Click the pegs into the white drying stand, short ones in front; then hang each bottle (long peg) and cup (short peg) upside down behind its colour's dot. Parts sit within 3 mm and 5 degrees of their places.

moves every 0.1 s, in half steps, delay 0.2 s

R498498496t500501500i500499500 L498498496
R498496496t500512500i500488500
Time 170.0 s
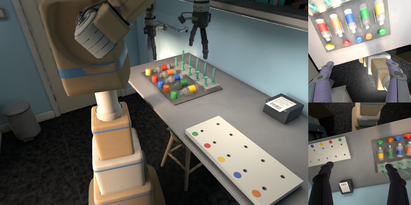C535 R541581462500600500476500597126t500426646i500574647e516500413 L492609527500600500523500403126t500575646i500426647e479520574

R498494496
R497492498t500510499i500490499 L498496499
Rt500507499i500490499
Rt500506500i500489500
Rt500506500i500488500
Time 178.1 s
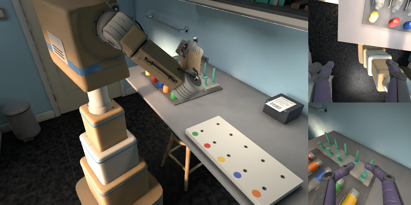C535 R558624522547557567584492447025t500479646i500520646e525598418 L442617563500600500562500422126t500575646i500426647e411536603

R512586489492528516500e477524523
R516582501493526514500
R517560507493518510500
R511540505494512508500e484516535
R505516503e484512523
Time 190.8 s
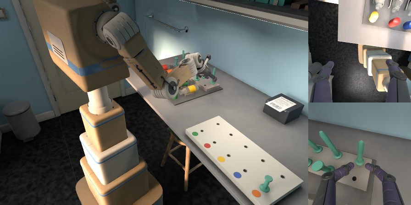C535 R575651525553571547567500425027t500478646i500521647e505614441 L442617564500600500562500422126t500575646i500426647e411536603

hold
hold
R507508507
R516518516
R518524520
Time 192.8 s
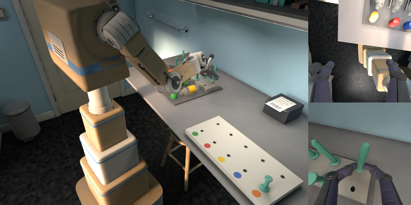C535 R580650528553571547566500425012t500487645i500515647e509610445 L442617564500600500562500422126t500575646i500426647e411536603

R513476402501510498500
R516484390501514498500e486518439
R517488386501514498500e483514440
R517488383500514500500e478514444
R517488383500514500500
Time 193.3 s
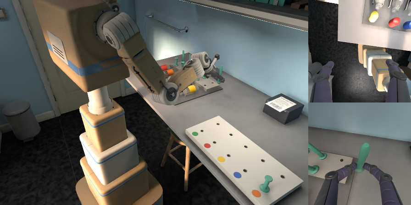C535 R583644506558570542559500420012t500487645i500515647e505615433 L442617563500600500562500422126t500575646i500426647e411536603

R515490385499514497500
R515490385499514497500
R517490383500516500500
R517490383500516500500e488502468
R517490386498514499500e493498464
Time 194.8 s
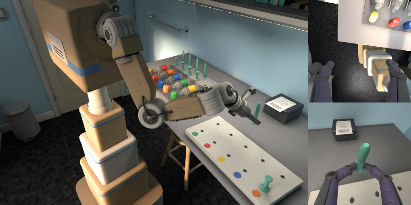C535 R595640416571568519527500404012t500487645i500515647e494615401 L442617563500600500562500422126t500575646i500426647e411536603

R515514389497514501500
R514518386499514502500
R513518388499514502500
R514518394498514503500
R514518398498514503500
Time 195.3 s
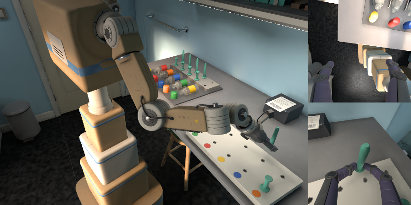C535 R600645386571569511515500401012t500487645i500515647e496609391 L442617563500600500562500422126t500575646i500426647e411536603

R509512419499512502500
R505506443499508502500
R502500472
hold
R497496501498502499500
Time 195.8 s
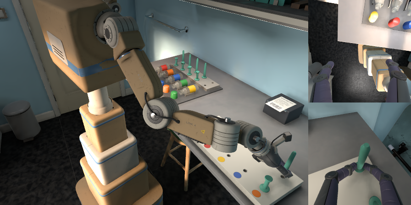C535 R602649366571571504506500400012t500487645i500515647e501601384 L442617563500600500562500422126t500575646i500426647e411537603

hold
hold
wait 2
R496496502
R495496504
hold
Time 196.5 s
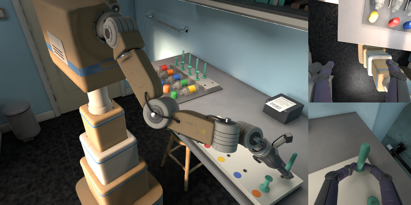C535 R603649365571571503505499400012t500487645i500515647e501601384 L442617563500600500562500422126t500575646i500426647e411536603

hold
hold
R497504501496500499500
R498512503493500500500
R495518504493500500500
R496520502
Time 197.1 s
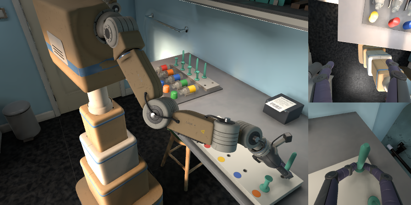C535 R602650365571571502505498400012t500487645i500515647e501601384 L442617563500600500562500422126t500575646i500426647e411536603

R496524499
R494526501
R494528501
R493532500
R493528500
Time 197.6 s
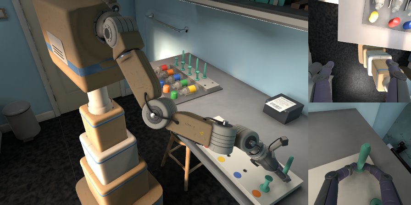C535 R603655365571570500505495400012t500487645i500516647e500603385 L442617563500600500562500422126t500575646i500426647e411536603

hold
hold
hold
R494506498e502494494
R496492499t500510496i500480491
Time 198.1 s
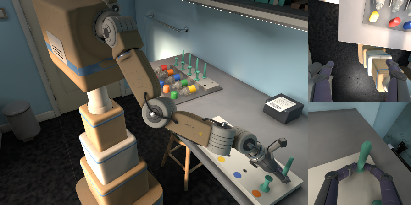C535 R603656365572569500505494400012t500488644i500516647e501603386 L442617564500600500562500422126t500575646i500426647e411537603

R496488499t500505498i500486494
R493484500t500497500i500497497
R483472500t500491501i500505499
R471456504t500491501i500508500
R460450524500496500500i500508501
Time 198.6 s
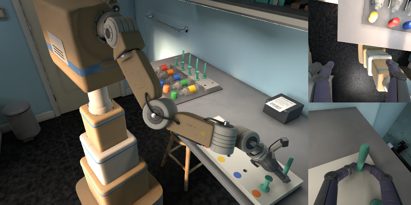C535 R602655365570571500505495400013t500485645i500514646e500602385 L443617563500600500562500422126t500575646i500426647e411536603

R455450549501492498500t500499501i500503501
R459460578502488497500i500500501
R469474600504484498500
R473484615504482498500i500499500
R476488614505482496500
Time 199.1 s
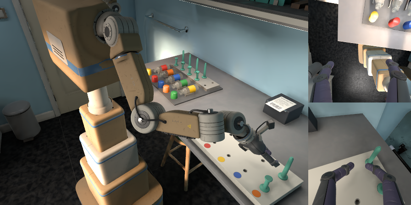C535 R593644377571570504510495401026t500479646i500521647e491607386 L442617563500600500562500422126t500575646i500426647e411536603

R477490615505482496500
R476492614505482496500e486522531
R477494612503482495500
R476494614502482497500
R476494614504484498500
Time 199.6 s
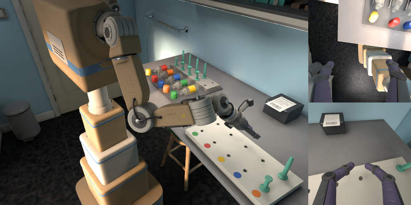C535 R588642406572568516525497403025t500479646i500521647e487614395 L442617563500600500562500422126t500575646i500426647e411536603

R476496614504484498500
R475496611504484498500
R475496611501484498500
R476496610501484498500
R474498610503484499500
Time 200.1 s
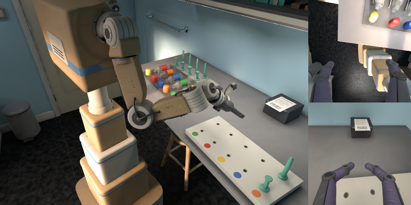C535 R583642436570566528538498408025t500479646i500521647e484620406 L442617563500600500562500422126t500575646i500426647e411536603

R472500612503484499500
R471500611501486498500
R471500606501486498500
R470502608500486500500
R469504607500486500500e503500524
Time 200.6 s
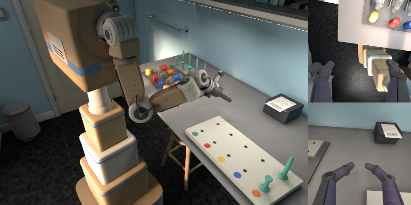C535 R577642465566565537550499413025t500479646i500521647e481623419 L442617563500600500562500422126t500575646i500426647e411536603

R466506607500486500500e510498517
R464508606501488503500e519498518
R461510607501488503500
R461510604499488502500
R458512604498486503500
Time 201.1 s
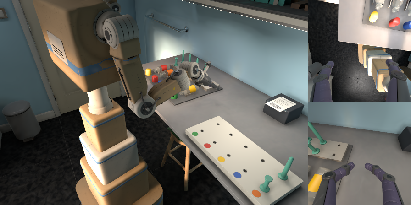C535 R569645494560566545560499420025t500479646i500521647e482623426 L442617563500600500562500422126t500575646i500426647e411536603

R458512604498486503500
R456512603498488503500e529486554
R459510600498488503500e527484557
R460510594498488503500e521482562
R469508574499490504500e510486553
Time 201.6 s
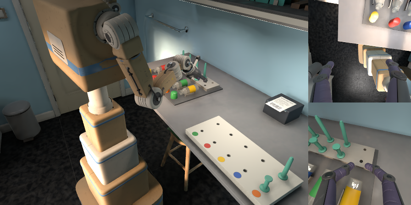C535 R560648519554569549568499427025t500479646i500521647e489621436 L442617564500600500562500422126t500575646i500426647e411536603

R479504549e505488539
R487500523499496502500
R493498507500498500500
hold
R499498497
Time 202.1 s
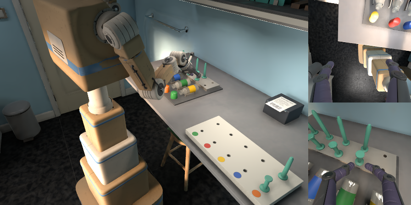C535 R554651536549571551573500432025t500479646i500521647e492618446 L442617564500600500562500422126t500575646i500426647e411536603

hold
R499496497
R503502502
R512514511
R518522517
R521524519
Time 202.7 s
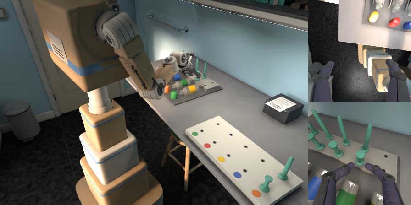C535 R554651537548571552573500432025t500479646i500521647e492618447 L442617564500600500562500422126t500575646i500426647e411536603

R514518515t500506500i500495500
R507508507
R501502498t500506500i500495500
Rt500506500i500495500
Rt500506500i500495500
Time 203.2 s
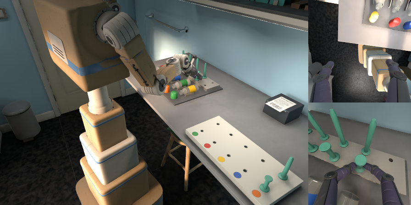C535 R558657541548571552573500432017t500484646i500517647e494615452 L442617564500600500562500422126t500575646i500426647e411536603

Rt500502499i500499499
Rt500505497i500491496
Rt500510495i500483493
Rt500513494i500479491
R501498496
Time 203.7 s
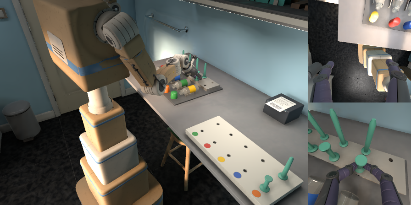C535 R558657540549571552573500432012t500487646i500516647e494615452 L442617564500600500562500422126t500575646i500426647e411536603

R502498494
Ri500480491
hold
hold
R499488497
R499476497
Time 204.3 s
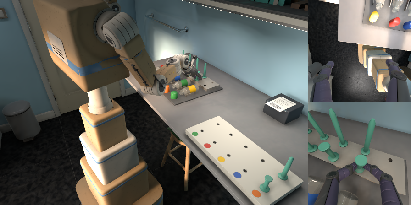C535 R558657540548571552573500432012t500487646i500515647e494616451 L442617564500600500562500422126t500575646i500426647e411536603

R499466497
R500464493
R503460478500502500500
R508456460500506500500
R514466437500510500500
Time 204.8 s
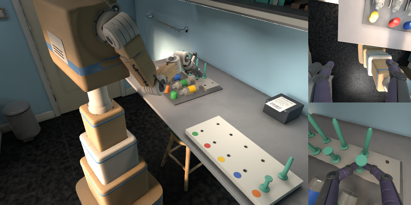C535 R558651540549571552573500432012t500487646i500516647e494616451 L442617564500600500562500422126t500575646i500426647e411536603

R518476416500512500500
R523484402500514500500e495516443
R526486394500516500500
R526488390498516499500
R525490389498516499500
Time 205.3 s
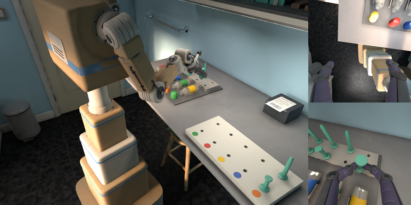C535 R562644523553571547567500426012t500487646i500516647e493619441 L442617564500600500562500422126t500575646i500426647e411536603

R524490390498518499500
R522492389500520500500
R520492388500520500500
R520492388498522499500
R519492390498522499500e475504476
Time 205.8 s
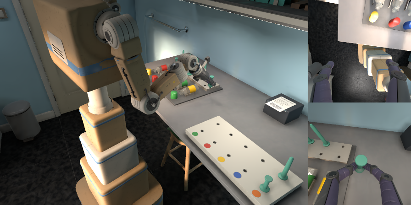C535 R568642494559571539555499416012t500487646i500516647e484623430 L442617563500600500562500422126t500575646i500426647e411536603

R518492389499524497500e475504483
R515494389499524497500e473504489
R513494385499526497500e475502490
R511494384499526497500e480500491
R510496389499528497500e483500496
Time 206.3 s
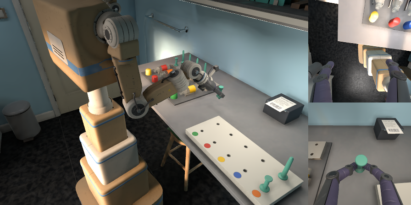C535 R573641469566570528540499408012t500487646i500516647e475624427 L442617563500600500562500422126t500575646i500426647e411536603

R508498385498528499500e487500501
R507500386498526499500e494500505
R504502384498526499500e501500506
R504504384498526499500
R501504385498526499500
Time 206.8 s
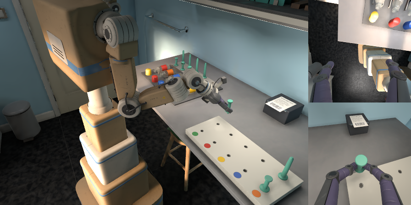C535 R575641437572569510515498401012t500487646i500516647e470624429 L442617563500600500562500422126t500575646i500426647e411536603

R498506385500524500500
R497510384499522502500
R496512388499522502500e519500469
R494512387499522502500e515500460
R493514386501522503500e514498459
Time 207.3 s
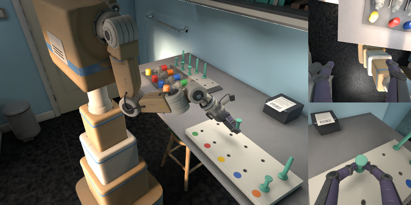C535 R575644408572569494494498400011t500487646i500515647e474624430 L442617563500600500562500422126t500575646i500426647e411536603

R494514392501522503500
R494512402499520502500
R495508422499516502500
R495504446499512502500
R496500473
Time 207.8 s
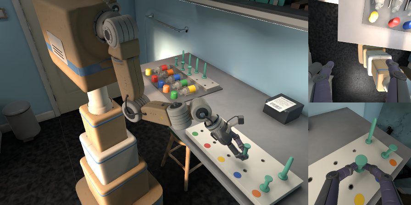C535 R574648382569570482477498403011t500487646i500515647e478623420 L442617563500600500562500422126t500575646i500426647e411536603

hold
R496496499
hold
R497498501
R496510499
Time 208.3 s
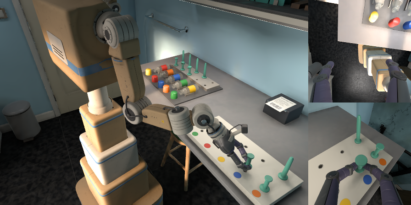C535 R574649372567571477470497404011t500487646i500515647e479623417 L442617563500600500562500422126t500575646i500426647e411536603

R496524499
R496530499
R494532501
R493534500
R493534500
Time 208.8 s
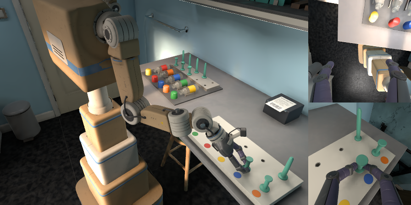C535 R574653372567570477471497404009t500488646i500513646e477623416 L442617563500600500562500422126t500575646i500426647e411536603

R493530500501500503500i500484493
hold
hold
hold
R494510498
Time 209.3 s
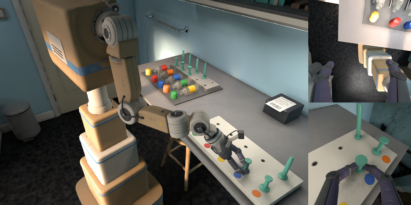C535 R574656372569568476471496405008t500487646i500512645e475623416 L442617564500600500562500422126t500575646i500426647e411536603

R497494498t500510496i500487496
R497490498t500503499i500496499
R496488499t500499500i500501500
R486474503t500497500i500504500
R473460511t500495500i500505500e495502511
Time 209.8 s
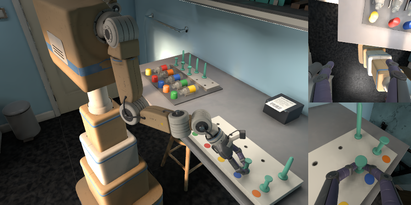C535 R574656372567571477471497404009t500487646i500512645e476623416 L443617563500600500562500422126t500575646i500426647e411536603

R465454537500494500500t500492499i500507500e492504526
R465458566501488503500t500494500i500505501
R474474591501482503500t500497500
R483490607501478503500
R489500616501476503500i500501501
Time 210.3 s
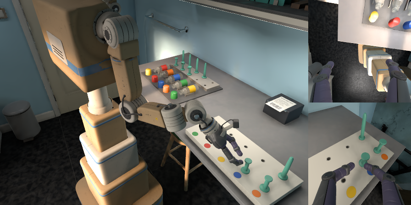C535 R568647379567571479474496403024t500479646i500519645e475624422 L442617563500600500562500422126t500575646i500426647e411536603

R492504618501476503500
R495506615501476503500e456498518
R495506615501474503500e457498502
R496504613502474501500
R496502613502476501500
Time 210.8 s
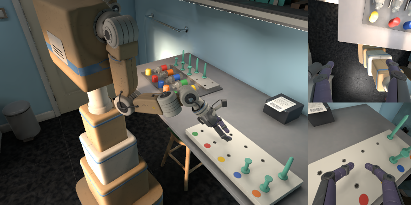C535 R566647409568573492494496400026t500478646i500521647e467624433 L442617563500600500562500422126t500575646i500426647e411536603

R496502616502474501500
R493502614502474501500
R493500614503474499500
R493498616503474499500
R495496615504474498500
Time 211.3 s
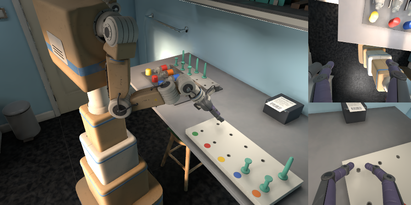C535 R566648435567574507514496401026t500478646i500521647e461624427 L442617563500600500562500422126t500575646i500426647e411536603

R495494618504474498500e540502501
R495494615504474498500e543502512
R495494615503476499500e544502525
R495496618503476499500e542500541
R496496616503476499500e538496550
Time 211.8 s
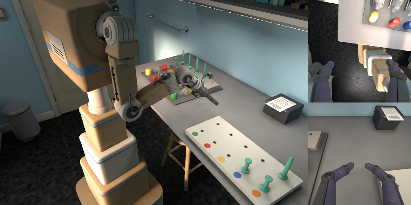C535 R565648468564573524538498407026t500478646i500521647e470624423 L442617564500600500562500422126t500575646i500426647e411536603

R497498614503478499500
R497500614503480499500
R497500614503480499500
R497500614503480499500
R499500615503482499500
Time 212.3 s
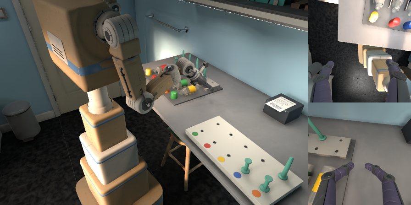C535 R565649499558572537555498417026t500478646i500521647e481623434 L442617564500600500562500422126t500575646i500426647e411536603

R500502611503482499500
R500502611503482499500
R500502604503484499500
R498500578503488499500
R497500554503490499500
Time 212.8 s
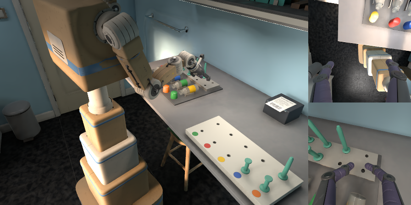C535 R566650529552571547568499427026t500478646i500521647e489617452 L442617564500600500562500422126t500575646i500426647e411536603

R498498525
R501496506502498501500
R499496497
hold
R500500500
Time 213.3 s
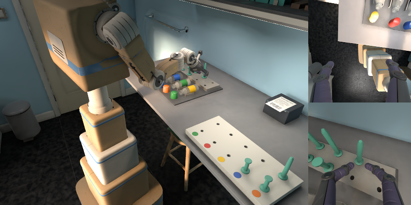C535 R566651542549571551573499432026t500478646i500521647e492612461 L442617564500600500562500422126t500575646i500426647e411536603

R507510507
R514520515
R516524518
R516522518t500505500i500494500
R510514510
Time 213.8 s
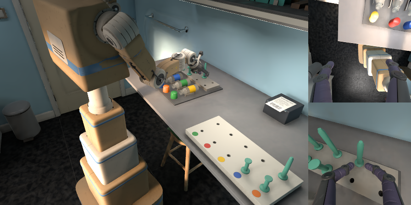C535 R567652543548571552573500432026t500478646i500521647e494611462 L442617564500600500562500422126t500575646i500426647e411536603

R504504501t500505500i500494500
Rt500505500i500494500
Rt500505500i500494500
R499498497t500501500i500498499
R499498497t500505498i500491496
